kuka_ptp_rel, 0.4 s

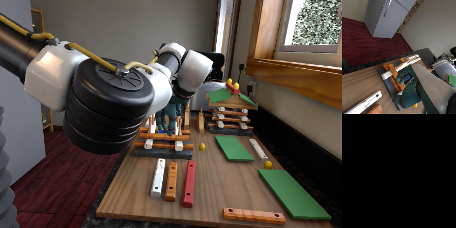R joints 6 63 104 89 -72 -40, 428 -403 128, 2 1 -100, 62 78 2, 32, tips 15 23 124, 23 70 125, 6 70 125, -10 40 66, -21 39 60. Torso joints 460. Base. Camera -171 -662 366, 89 36 -28, 40 -92 6

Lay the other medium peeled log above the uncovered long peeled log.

PTP_REL {A1 2.66, A2 0.31, A3 -9.72, A4 9.57, A5 -16.58, A6 -28.82}
GRIP(32.3)
